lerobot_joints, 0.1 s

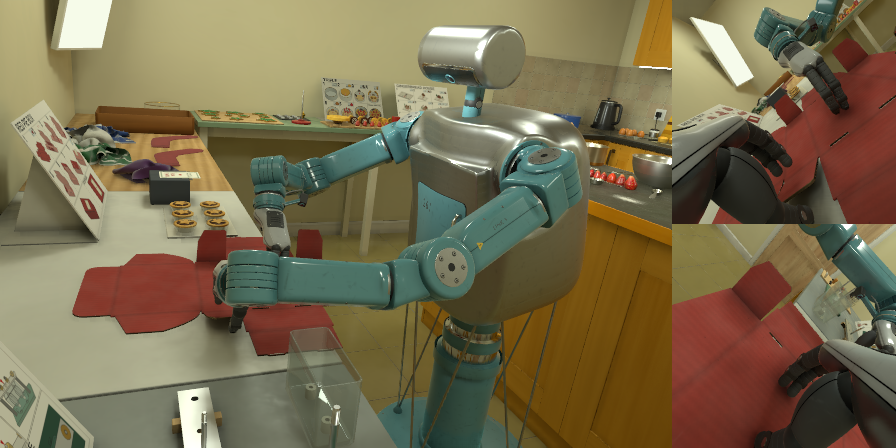R joints 72 19 -59 91 72 -72 -31, 536 6 18, 12 0 -99, 5 100 1, 54, tips 14 15 124, 21 86 125, 4 83 125. L joints 74 18 -24 41 89 -89 -81, 646 161 36, 3 -39 -92, -7 92 -39, 46, tips 15 -16 124, 22 -78 125, 4 -77 125. Torso joints 189. Base. Camera 784 923 458, -36 -88 -31, -93 35 10
{"right_j1.pos": 71.9, "right_j2.pos": 19.2, "right_j3.pos": -58.8, "right_j4.pos": 90.6, "right_j5.pos": 71.9, "right_j6.pos": -71.5, "right_j7.pos": -31.5, "right_grip.pos": 56, "right_thumb_x.pos": 14.3, "right_thumb_y.pos": 15.1, "right_thumb_z.pos": 124.2, "right_index_x.pos": 20.7, "right_index_y.pos": 85.8, "right_index_z.pos": 125.5, "right_middle_x.pos": 4.0, "right_middle_y.pos": 82.6, "right_middle_z.pos": 125.3, "left_j1.pos": 74.1, "left_j2.pos": 18.2, "left_j3.pos": -24.0, "left_j4.pos": 40.9, "left_j5.pos": 89.2, "left_j6.pos": -89.2, "left_j7.pos": -81.0, "left_grip.pos": 48, "left_thumb_x.pos": 15.3, "left_thumb_y.pos": -16.1, "left_thumb_z.pos": 124.4, "left_index_x.pos": 21.5, "left_index_y.pos": -77.6, "left_index_z.pos": 125.3, "left_middle_x.pos": 4.0, "left_middle_y.pos": -77.3, "left_middle_z.pos": 125.4, "t1.pos": 189.1, "forward.pos": 0.0, "left.pos": 0.0, "turn_left.pos": 0.0}

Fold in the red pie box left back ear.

{"right_j1.pos": 71.1, "right_j2.pos": 19.3, "right_j3.pos": -59.5, "right_j4.pos": 89.8, "right_j5.pos": 71.4, "right_j6.pos": -71.3, "right_j7.pos": -32.2, "right_grip.pos": 58, "right_thumb_x.pos": 15.3, "right_thumb_y.pos": 11.6, "right_thumb_z.pos": 124.5, "right_index_x.pos": 20.8, "right_index_y.pos": 82.2, "right_index_z.pos": 125.9, "right_middle_x.pos": 4.0, "right_middle_y.pos": 82.5, "right_middle_z.pos": 125.2, "left_j1.pos": 74.1, "left_j2.pos": 16.2, "left_j3.pos": -24.1, "left_j4.pos": 39.4, "left_j5.pos": 88.4, "left_j6.pos": -87.0, "left_j7.pos": -81.7, "left_grip.pos": 49, "left_thumb_x.pos": 15.4, "left_thumb_y.pos": -16.4, "left_thumb_z.pos": 124.5, "left_index_x.pos": 21.1, "left_index_y.pos": -77.0, "left_index_z.pos": 125.4, "left_middle_x.pos": 4.1, "left_middle_y.pos": -77.5, "left_middle_z.pos": 125.3, "t1.pos": 188.3, "forward.pos": 0.0, "left.pos": -0.1, "turn_left.pos": 0.0}
